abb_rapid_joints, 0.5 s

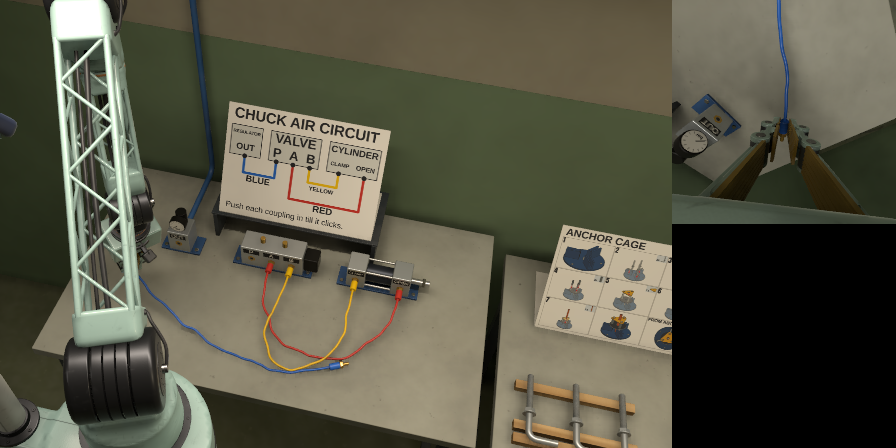R joints -23 53 143 -15 -34 -12, 521 257 92, 20 24 -95, -74 67 1, 15. Torso joints 347. Base. Camera -427 -402 1563, 63 9 -77, 21 -98 5
MoveAbsJ [-22.7,53.3,143.1,-14.7,-33.7,-11.6], vmax, fine, tool0;
g_MoveTo 15.2;
Set_torso [347.0];
Set_base [0.0,0.0,0.0];

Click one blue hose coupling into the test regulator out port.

MoveAbsJ [-21.9,52.1,142.6,-2.6,-32.7,-2.5], vmax, fine, tool0;
g_MoveTo 0.0;
